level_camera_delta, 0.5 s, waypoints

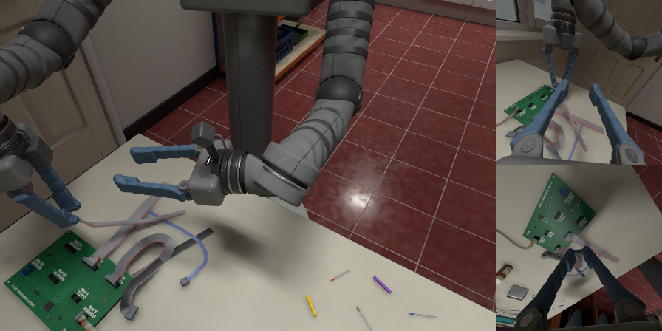R -315 465 349, 17 98 3, -25 1 97, 16. L -191 393 383, -96 17 22, 21 -6 98, 44. Camera 593, -1 71 70, 100 1 0

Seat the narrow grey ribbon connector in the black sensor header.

R467554458488418519485 L500500500
